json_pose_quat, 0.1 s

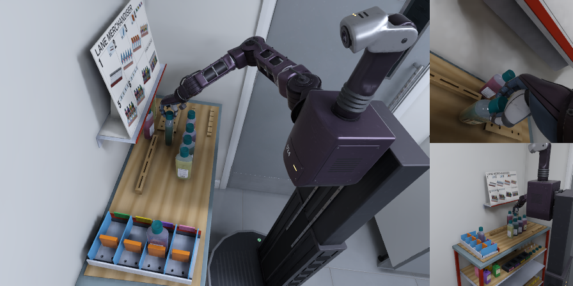R 466 -432 178, -1 0 -100, 91 -42 0, 28, tips 12 16 105, 20 56 106, 5 57 106, -8 35 47, -18 35 43. Base. Camera 448 432 954, -15 -66 -73, -99 10 12
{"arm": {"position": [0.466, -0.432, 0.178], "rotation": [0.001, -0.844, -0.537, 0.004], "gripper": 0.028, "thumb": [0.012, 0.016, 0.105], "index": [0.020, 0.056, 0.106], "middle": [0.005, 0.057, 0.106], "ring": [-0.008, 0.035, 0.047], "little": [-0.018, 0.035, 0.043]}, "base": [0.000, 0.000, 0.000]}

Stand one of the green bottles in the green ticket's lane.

{"arm": {"position": [0.466, -0.428, 0.188], "rotation": [0.001, -0.837, -0.548, 0.003], "gripper": 0.013, "thumb": [0.012, 0.029, 0.102], "index": [0.019, 0.050, 0.104], "middle": [0.005, 0.049, 0.103], "ring": [-0.009, 0.036, 0.047]}}
